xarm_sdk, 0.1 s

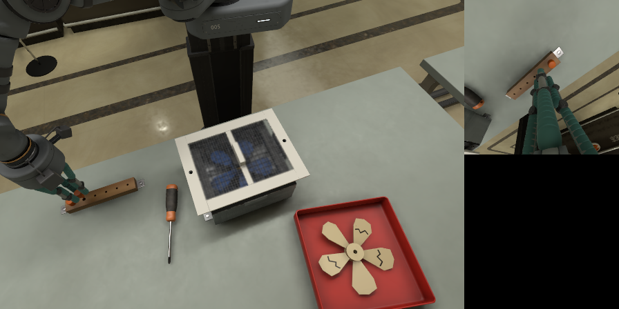R 487 -447 63, 0 -1 -100, 20 -98 1, 17. Base. Camera 807 -63 687, -50 4 -86, 15 99 -4
arm.set_servo_cartesian([487.3, -447.0, 62.7, 179.6, 0.0, 11.5])
arm.set_gripper_position(113)
base.move(0.0, 0.0, 0.0)

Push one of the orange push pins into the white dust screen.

arm.set_servo_cartesian([490.3, -410.3, 85.2, 179.8, 0.2, 11.5])
arm.set_gripper_position(49)
base.move(0.0, 0.1, 0.0)
